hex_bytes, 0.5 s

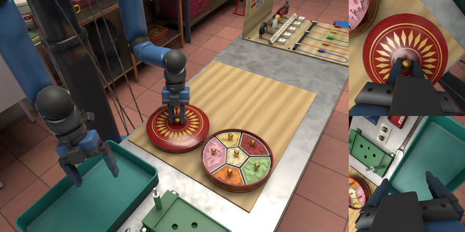R -249 574 375, 21 94 -27, -97 18 -13, 94. L -42 683 678, -3 97 -24, -99 0 12, 29. Camera 747, -5 70 71, 100 8 0

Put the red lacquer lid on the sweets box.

8008008008008008000009E263756B800800800FFD
